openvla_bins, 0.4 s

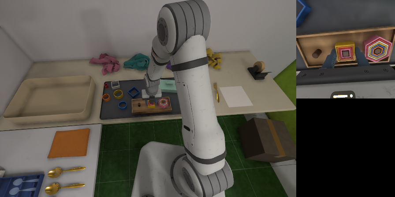R 20 29 843, 0 55 83, 100 -7 4, 48. Camera 1559, 0 -56 -83

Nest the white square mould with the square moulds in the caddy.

123 111 109 128 127 126 146
